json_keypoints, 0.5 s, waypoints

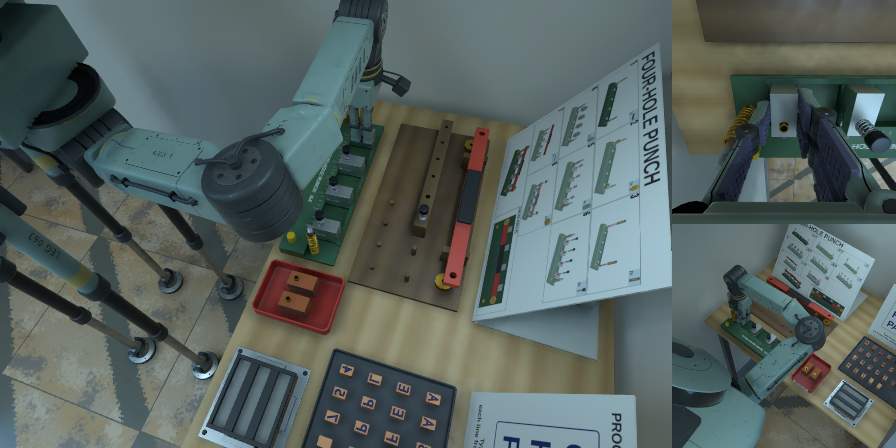R 633 237 53, 0 0 -100, -14 -99 0, 25. Base. Camera 729 -376 687, -15 50 -85, 98 18 -7
{"arm": {"points": [632.6, 237.1, 173.0, 635.9, 259.9, 53.0, 629.6, 215.0, 52.9]}, "base": [0.0, 0.0, 0.000]}

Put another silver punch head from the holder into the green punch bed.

{"arm": {"points": [632.8, 236.8, 169.1, 636.5, 264.8, 49.2, 628.8, 209.7, 49.0]}, "base": [0.6, 0.3, -0.001]}
